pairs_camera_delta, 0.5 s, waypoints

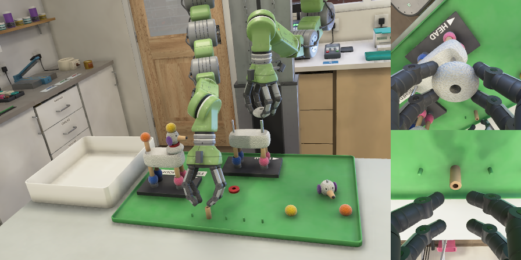R 24 189 1000, 0 100 -1, 94 0 -33, 24, tips 19 -20 146, 18 20 147, -18 20 146, -18 -20 146. L 206 -61 1146, 7 93 35, 51 27 -82, 37, tips 19 26 146, 18 -27 146, -18 -27 146, -18 26 146. Base. Camera 647, -15 -91 -40

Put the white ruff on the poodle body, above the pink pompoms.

R: position x=+0 y=-1 z=-1 rotation rx=-0.1 ry=-0.1 rz=-0.1 thumb thumb_x=+0 thumb_y=+1 thumb_z=+0 index index_x=+0 index_y=+0 index_z=+0 middle middle_x=+0 middle_y=-1 middle_z=+0 ring ring_x=+0 ring_y=+0 ring_z=+0 | L: position x=-2 y=+3 z=+5 rotation rx=+0.5 ry=+0.0 rz=+0.1 grip=-15 thumb thumb_x=+0 thumb_y=-16 thumb_z=-5 index index_x=+0 index_y=+23 index_z=-8 middle middle_x=+0 middle_y=+23 middle_z=-7 ring ring_x=+0 ring_y=-23 ring_z=-8 | base forward=+0 left=+0 turn_left=+0.0
